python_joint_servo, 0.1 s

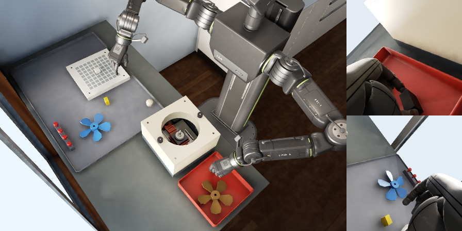R joints 117 74 -106 116 83 -63 30, 502 -290 207, 0 0 -100, 97 26 0, 31, tips 13 9 104, 12 69 105, 6 37 62, -8 34 55, -17 33 50. L joints 102 76 -124 121 66 -33 33, 458 262 29, -4 -10 -99, -91 40 -1, 14, tips 12 -21 104, 12 -57 105, 5 -38 53, -9 -36 47, -18 -35 43. Torso joints 624. Base. Camera 920 417 1138, -39 -36 -85, -73 68 5
right.servo_j([2.048, 1.284, -1.854, 2.019, 1.455, -1.100, 0.527])
right.gripper.move(0.031)
right.move_thumb(0.013, 0.009, 0.104)
right.move_index(0.012, 0.069, 0.105)
right.move_middle(0.006, 0.037, 0.062)
right.move_ring(-0.008, 0.034, 0.055)
right.move_little(-0.017, 0.033, 0.050)
left.servo_j([1.786, 1.330, -2.166, 2.105, 1.151, -0.581, 0.580])
left.gripper.move(0.014)
left.move_thumb(0.012, -0.021, 0.104)
left.move_index(0.012, -0.057, 0.105)
left.move_middle(0.005, -0.038, 0.053)
left.move_ring(-0.009, -0.036, 0.047)
left.move_little(-0.018, -0.035, 0.043)
torso.move(0.624)
base.move(0.000, 0.000, 0.000)

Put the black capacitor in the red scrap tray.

right.servo_j([2.050, 1.283, -1.853, 2.017, 1.457, -1.102, 0.526])
right.gripper.move(0.024)
right.move_thumb(0.013, 0.014, 0.104)
right.move_index(0.012, 0.064, 0.105)
right.move_ring(-0.008, 0.034, 0.056)
left.servo_j([1.786, 1.329, -2.166, 2.104, 1.152, -0.582, 0.579])
left.gripper.move(0.013)
left.move_index(0.012, -0.057, 0.106)
left.move_middle(0.005, -0.037, 0.054)
left.move_little(-0.018, -0.034, 0.043)
